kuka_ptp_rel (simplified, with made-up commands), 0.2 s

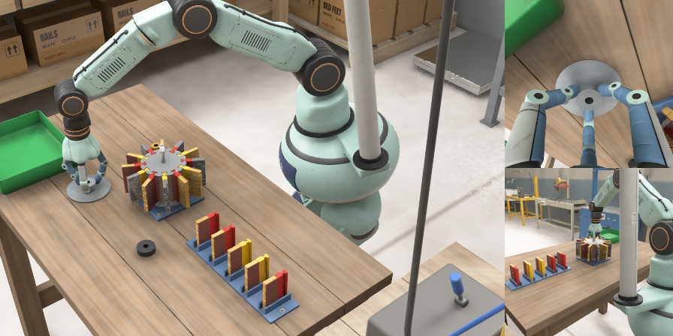R joints -4 42 74 0 54 -140, 581 38 22, -1 0 -100, -80 59 1, 33, tips 0 -24 145, 21 12 145, -23 13 145. Torso joints 203. Base. Camera 528 1509 1120, -20 -78 -60, -97 25 0

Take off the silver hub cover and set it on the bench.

PTP_REL {A1 0.00, A2 0.05, A3 -0.08, A4 0.00, A5 0.04, A6 0.00}
GRIP(18.7)
SET_thumb({thumb_x 0.0, thumb_y -9.1, thumb_z 4.5})
SET_index({index_x 10.8, index_y 5.4, index_z 6.8})
SET_middle({middle_x -10.9, middle_y 6.9, middle_z 8.3})
